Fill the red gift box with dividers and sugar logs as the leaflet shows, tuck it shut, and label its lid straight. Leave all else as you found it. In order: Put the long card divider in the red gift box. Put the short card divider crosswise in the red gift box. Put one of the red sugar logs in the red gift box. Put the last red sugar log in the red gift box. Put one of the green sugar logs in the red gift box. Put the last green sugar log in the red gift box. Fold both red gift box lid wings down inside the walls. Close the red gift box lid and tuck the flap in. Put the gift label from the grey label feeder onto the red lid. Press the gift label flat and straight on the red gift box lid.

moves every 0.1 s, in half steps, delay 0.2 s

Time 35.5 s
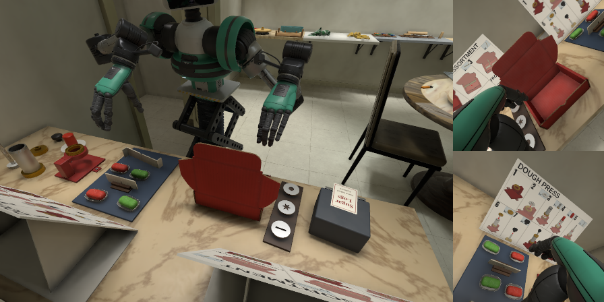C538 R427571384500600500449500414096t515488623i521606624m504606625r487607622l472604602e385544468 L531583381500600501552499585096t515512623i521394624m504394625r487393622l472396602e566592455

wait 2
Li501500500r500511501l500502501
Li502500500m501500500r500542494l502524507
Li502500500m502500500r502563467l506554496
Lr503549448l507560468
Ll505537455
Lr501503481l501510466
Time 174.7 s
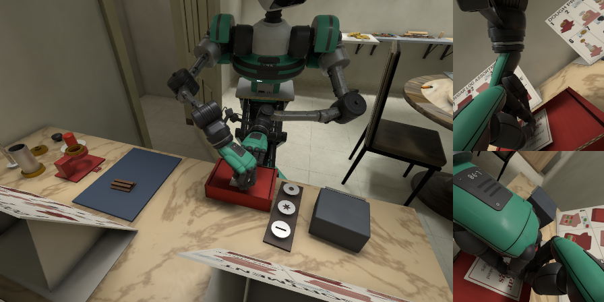C538 R511610355496599490590499456000t514551622i523544623m506552624r490543556l478542551e460571445 L511611367479582446529558576000t515456621i518446626m506456565r490458558l479459553e613588428

L500510500t500497499i499508497m500500497r500499497l500499498
L502510505t499504501i496500500m500500498r500499498
L505510513t499511503i496496501m500501511r500502509l501502508
L506512516
L506512516t500512503
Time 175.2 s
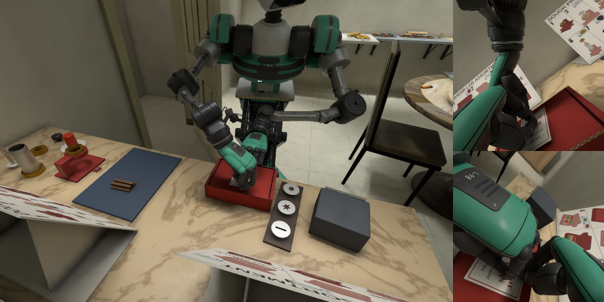C538 R511610355496599490590499456000t514551622i523544623m506552624r490543556l478542551e460571445 L511611368479582446529558576000t514454620i519446626m506455563r490457556l478458552e614589429

L504512515
L503512512t500512503
L502512510i500501500
Lt501510502i501506498m500500499l500500499
Lt501504502i501512496m500500497r500500497l500500497
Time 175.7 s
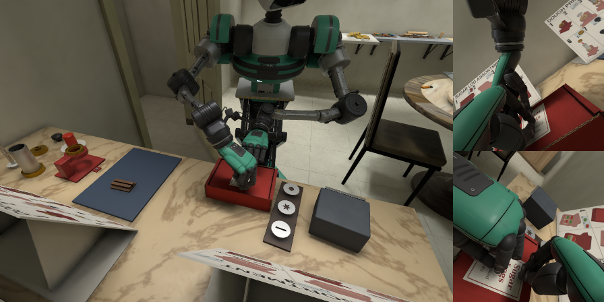C538 R511610355496599490590500456000t514551622i523544623m506552624r490543556l478542551e460571445 L513611372479582446529558576000t514457620i517444627m506456574r490460566l479461560e615590430

Lt501500500i502515494
Lm500500497r500500497l501500497
Li501511495m500500497r500500497l501499498
Lt500508503i498502499m500500497l501499498
Lt500511503i498499500m500500497r500500497l500500498
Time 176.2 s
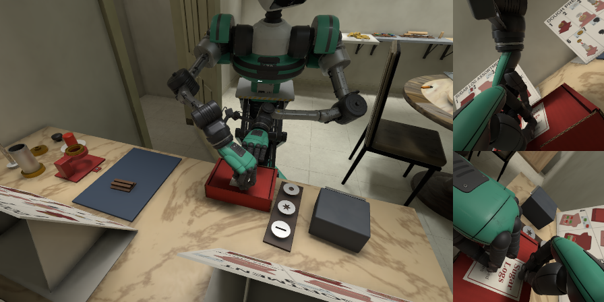C538 R511610355496599490590500456000t514551622i523544623m506552624r490543556l478542551e460571445 L513612373479582446529558576000t515457619i520450625m506456571r490460562l479460556e616590430

Lt500510503i499501500m500500497r500499498l500500498
Lt500505501i501507497
Lt501500500i502512495m500500498r500499498l500499499
Lm500499498r500499498l500499498
L499506497i500509496m500499498r500499498
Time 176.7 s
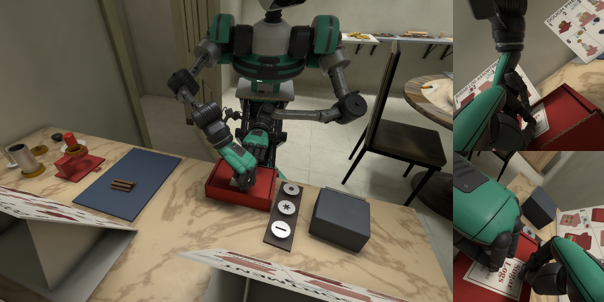C538 R511610355496599490590500456000t514551622i523544623m506552624r490543556l478542551e460571445 L513612373479582446529558576000t515458618i519450625m506456566r490459559l479460554e616590430

L499496497m500499498r500499498
R494526499 L503482497t501502502i498501497r500499499
R494518499 L513464495t500513505i496489502m500501505r500501504l501501504
R490504502t506528483i496489494m499484491 L531454494500496500500t500510504i497486502m500503509r500502509l501502508
R481482507502504501500t504515492i498497498m500492495r500499502l501498502 L557450495501494498500t500507503m500502508e544478496
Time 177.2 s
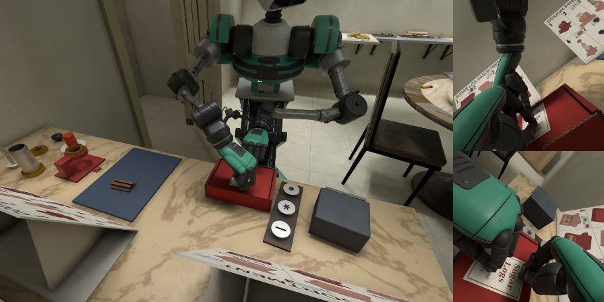C538 R511610355496599490590500456000t514551622i523544623m506552624r490543556l478542551e460571445 L514609373480582446529557577000t514460620i520450624m506455564r490458557l478459552e617589429

R468460518503508499500t501497500i500504500m500500499r500498507l501497504 L576450497501492498500t500504501i498492500m500500506e561472501
R450444532503514497500t500482503i501514502m500509501r500498509l501498507 L589448497500490500500i499496500m500500502l500500501e569470507
R434442544506518496500t501487503i501508502m500503501 L595452499500490500500t500504501i498496500m500499501r500500501e573470514
R424448551508520497500t501483503i501512502m501507501r500500504 L596454498500488500500t501504501i499496500e573468518
R420450549509520495500t501493501i500505500m501503500l500500502 L593454494501488498500t500504500i499496500e569464523
